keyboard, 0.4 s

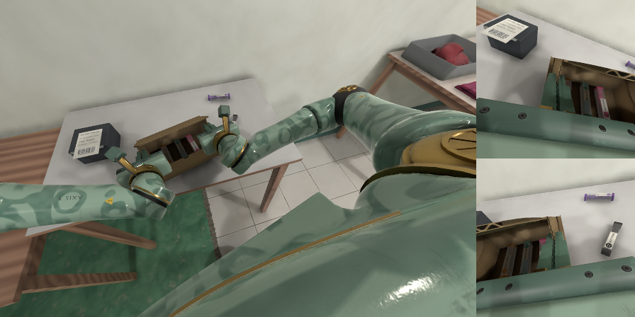R -99 410 387, -49 38 79, 85 1 52, 2. L -276 408 278, -49 40 78, 84 0 54, 2. Base. Camera 536, 0 84 54, 100 0 0

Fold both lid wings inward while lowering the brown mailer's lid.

R> d2 f11 s5 i5 j3 x2 L> d3 f10 s5 i4 j3 x2
